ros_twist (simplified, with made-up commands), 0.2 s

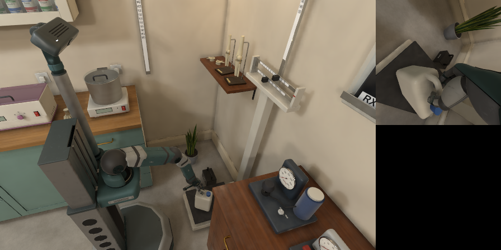R 564 145 321, 36 -46 -81, 30 88 -37, 26, tips 17 27 124, 21 63 124, 4 71 124. Camera 221 -652 1740, 21 73 -65, 96 -27 0

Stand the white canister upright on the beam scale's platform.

twist: {linear: {x: 0.000, y: 0.000, z: 0.003}, angular: {x: 0.01, y: -0.01, z: 0.03}}
gripper: {position: 0.031}
thumb: {thumb_x: -0.001, thumb_y: 0.001, thumb_z: 0.000}
index: {index_x: 0.000, index_y: 0.025, index_z: 0.002}
middle: {middle_x: -0.002, middle_y: 0.001, middle_z: -0.001}
